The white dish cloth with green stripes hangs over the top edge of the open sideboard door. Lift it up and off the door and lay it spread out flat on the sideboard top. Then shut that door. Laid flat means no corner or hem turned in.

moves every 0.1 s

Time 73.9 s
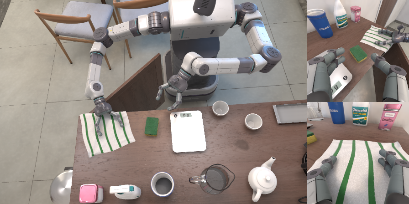C565 R421783344536534413409492460103t500439646i512559647m488558646e402768490 L496745363441553438428500569063t500540646i512461646m488461647e620736414

hold
Rt500500499m500500501
hold
hold
hold
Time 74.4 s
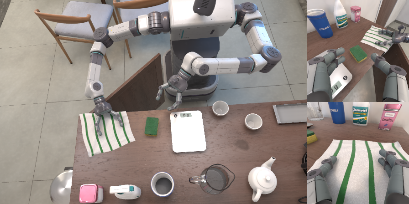C565 R421783345536534413409492460102t500439645i512559647m488559647e402768491 L496745363441553438428500569063t500540646i512461646m488461647e620736414

R502503499501500501500
R503503496501501501500t500500501m500501500
R505503491501501501500
R507504487502502501500t500501501
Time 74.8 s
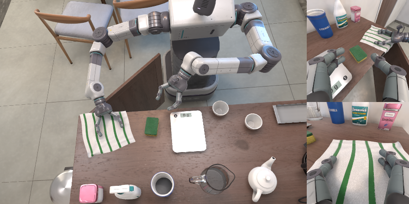C565 R421783343535535413409492460103t500439645i512559647m488559647e402766488 L496745363441553438428500569063t500540646i512461646m488461647e620736414

R507504485m500500499
R507504486502502502500e500487481
R506504487502503502500e502496483
R506504486502503502500e505507482
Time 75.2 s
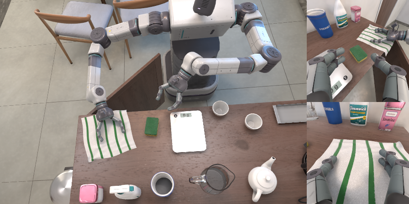C565 R424783336532537413407492463102t500440646i512559647m488559646e401760481 L496745363441553438428500569063t500540646i512461646m488461647e620736414

R506504486502503502500
R507504485502502502500
R508504484502502502500
R508504483502503502500m500500501
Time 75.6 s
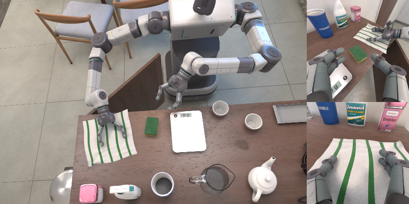C565 R426783329529539413406492466102t500440646i512559647m488559646e403763474 L496745363441553438428500569063t500540646i512461646m488461647e620736414

R508504483502503502500
R507504484502502502500
R507504486502502502500
R506504488
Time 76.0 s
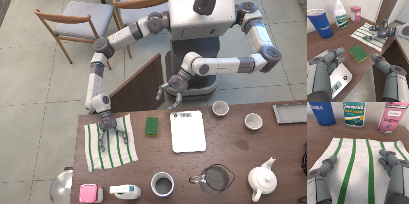C565 R428783322525541413405492469102t500440646i512559647m488560647e406767467 L496745363441553438428500569063t500540646i512461646m488461647e621736414

R505504492501502501500
R503504495
R502504497
Rm500499500
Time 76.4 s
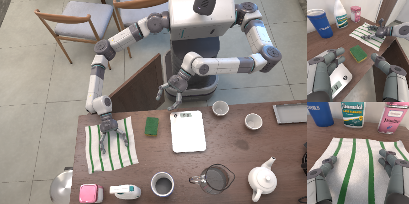C565 R429783319524542412405492470102t500440646i512559647m488560647e407767464 L496745363441553438428500569063t500540646i512461646m488461647e621736414

hold
hold
R504504503
R506504506
R506504507
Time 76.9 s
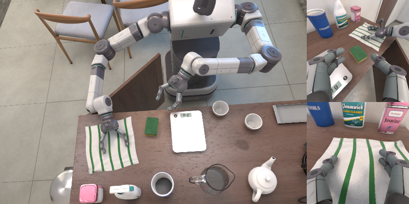C565 R429783320524542412405492470101t500442646i512559647m488560646e407767465 L496745363441553438428500569063t500540646i512461646m488461647e621736414

R505503507
R504498505t500497499
R503490505t500500499i500499499m500496500
R501478511t500503500i500498500m500496501
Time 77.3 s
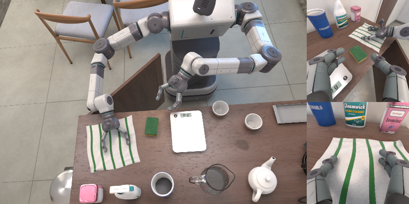C565 R431782322524542413405492470101t500440645i512559647m488559647e406765466 L496746363441553438428500569063t500540646i512461646m488461647e621736414

R499469521t500515501i500489501m500488501
R498469534t500526500i500481501m500481501
R497474544t500500499i500497500m500498500
R498481544t500497499i500499499m500499499
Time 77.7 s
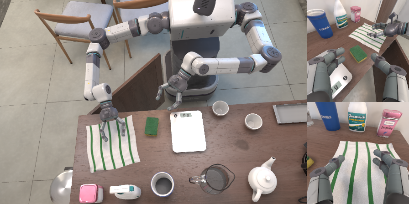C565 R430772331523542412405491470070t500459646i512546648m488545648e401751479 L496745363441553438428500569063t500540646i512461646m488461647e621735414

R499487537t500491500i500501499m500501499
R499493522t500499500
R499497509t500503500i500497500m500497500
Rt500510500i500493500m500493500
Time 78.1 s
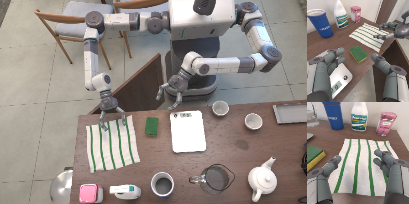C565 R430767344523542413405491470078t500451646i512547647m488546647e400735488 L496745363441553438428500569063t500540646i512461646m488461647e621736414

Rt500502500i500499500m500499500
R501497502i500502500m500502500 L501498502
hold
R500499498
